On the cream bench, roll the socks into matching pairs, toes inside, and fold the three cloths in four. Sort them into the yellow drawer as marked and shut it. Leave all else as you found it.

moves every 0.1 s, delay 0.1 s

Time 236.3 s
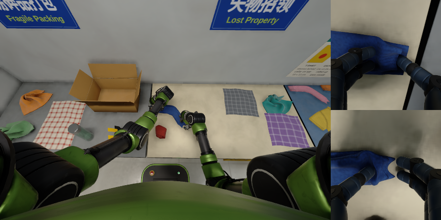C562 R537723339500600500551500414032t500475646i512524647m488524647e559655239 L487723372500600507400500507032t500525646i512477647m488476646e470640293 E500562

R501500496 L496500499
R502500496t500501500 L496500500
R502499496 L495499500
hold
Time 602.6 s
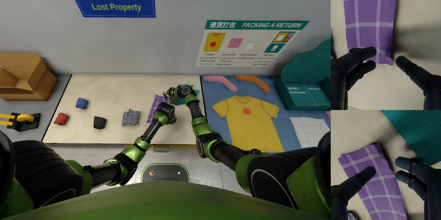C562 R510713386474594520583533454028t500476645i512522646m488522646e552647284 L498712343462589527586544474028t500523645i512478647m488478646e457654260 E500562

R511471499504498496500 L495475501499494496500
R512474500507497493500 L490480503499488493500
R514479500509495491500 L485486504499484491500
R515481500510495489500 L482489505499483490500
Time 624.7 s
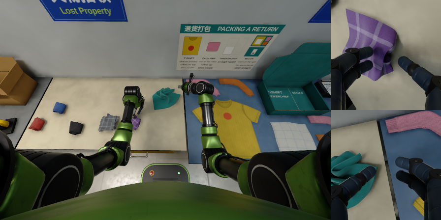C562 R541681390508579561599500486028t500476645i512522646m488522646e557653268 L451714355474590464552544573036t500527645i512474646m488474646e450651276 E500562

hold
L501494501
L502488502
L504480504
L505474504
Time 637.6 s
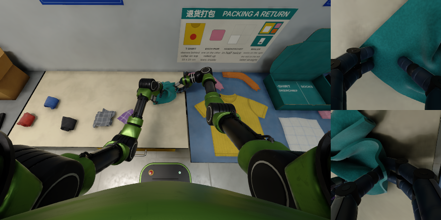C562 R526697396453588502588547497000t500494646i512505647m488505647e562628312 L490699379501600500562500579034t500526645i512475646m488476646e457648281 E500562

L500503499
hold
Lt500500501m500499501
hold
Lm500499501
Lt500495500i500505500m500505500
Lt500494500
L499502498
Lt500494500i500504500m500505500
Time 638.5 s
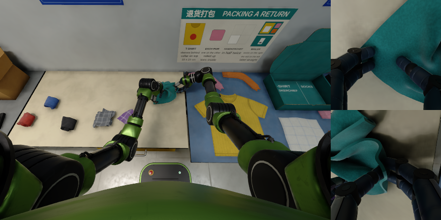C562 R526697396453588502588547497000t500494646i512505647m488505647e562628312 L490699379500600500562500579028t500523646i512477646m488478646e457648282 E500562

Lt500494500i500504500m500504500
Lt500494500i500504500m500504500
L500503499t500494500i500504501m500504501
Lt500495500i500504501m500504501
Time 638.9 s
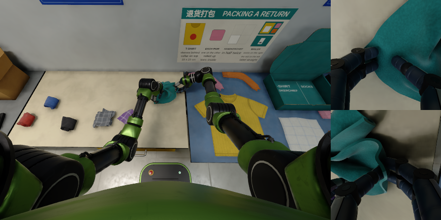C562 R526697396453588502588547497000t500494646i512505647m488505647e562628312 L490699379501600500562500579017t500516646i512482646m488482646e457648281 E500562

Lt500495500i500504500m500504500
Lt500494500i500505500m500506500
Lt500494500i500505500m500506500
L499502498t500494500i500505500
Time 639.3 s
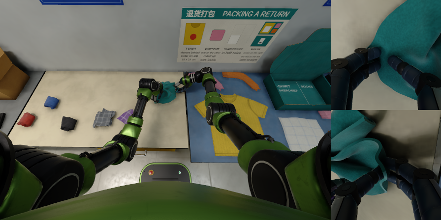C562 R526697396453588502588547497000t500494646i512505647m488505647e562628312 L490699379501600500562500579007t500511646i512485647m488487647e457648282 E500562

Lt500494500i500505500m500505500
L499503498t500493500i500505500m500506500
Lt500498499i500506500m500506500
Li500506499m500507499
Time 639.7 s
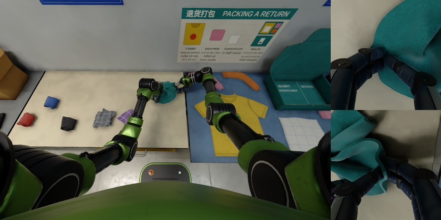C562 R526697396453588502588547497000t500494646i512505647m488505647e562628312 L490699379501600500562499579000t500506647i512489647m488491647e457648281 E500562

L499503498i500507499m500508499
Li500507499
Li500507499m500502499
Li500505499m500503499
Lt500487494i500510495m500511495
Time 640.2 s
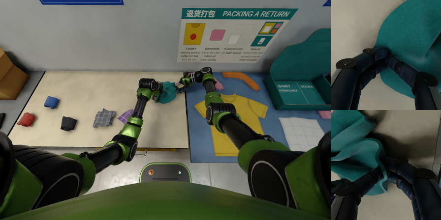C562 R526697396453588502588547497000t500494646i512505647m488505647e562628312 L490699379501600500562500579000t500508646i512494648m488495648e457648281 E500562

Lt500477486i500517490m500519490
L500502499t500470480i500523486m500525485
Lt500474482i500520488m500523486
L500501499t500477485m500521488
L500501499i500517490m500519489
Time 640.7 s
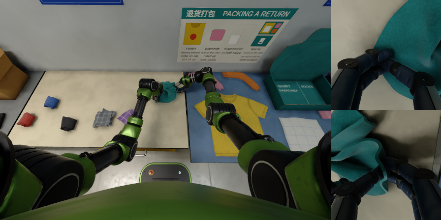C562 R526697396453588502588547497000t500494646i512505647m488505647e562628312 L490699379501600500562500579000t500499642i512500644m488502645e457648281 E500562

L499502499
hold
hold
L500502499
hold
L500503499
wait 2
L499502499
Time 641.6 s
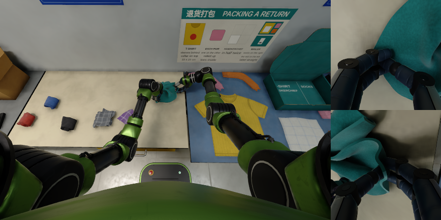C562 R526697396453588502588547497000t500494646i512505647m488505647e562628312 L490700379501600500562499579000t500499642i512500644m488502644e457648281 E500562

hold
hold
hold
L500503499
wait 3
L499496499t500484490i500513493m500513492
L499490499t500505499i500494500m500493500
L500490500t500525504i500474503m500472503
L501492501501499500500t500532504i500468502m500467502
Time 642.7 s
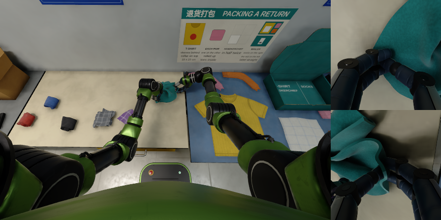C562 R526697396453588502588547497000t500494646i512505647m488505647e562628312 L490699379501600500562500579000t500500642i512498644m488501645e457648281 E500562

hold
L500498500t500520501i500482500m500481500
L500499501501500500500m500490500
hold
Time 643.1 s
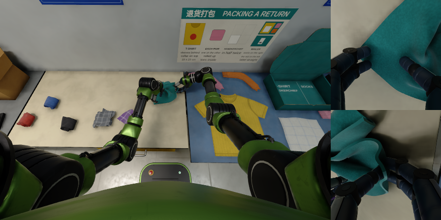C562 R526697395453588502588547497000t500494646i512505647m488505647e562628312 L491697379501600501561499579045t500531646i512468647m488470647e457648281 E500562

L501500501501500499500t500503500
L501500501501499499500
hold
L500499501
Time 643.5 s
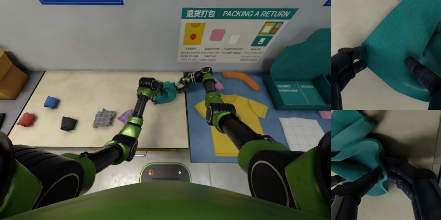C562 R526697395453588502588547497000t500494646i512505647m488505647e562628312 L491697380501600502561498579055t500537646i512464646m488464647e457648281 E500562

L500499501501500500500
L501498501
hold
L500498500
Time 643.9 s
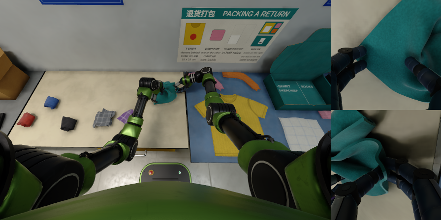C562 R526697395453588502588547497000t500494646i512505647m488505647e562628312 L491697380501600502560497580056t500537646i512464646m488464647e457648281 E500562

L500498500
hold
hold
hold
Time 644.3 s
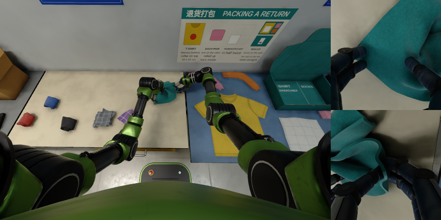C562 R526697395453588502588547497000t500494646i512505647m488505647e562628312 L491697381501600503560497580056t500537646i512464646m488464647e457648282 E500562

L497500495
L494501490
L492502487
L492503487
L494506489
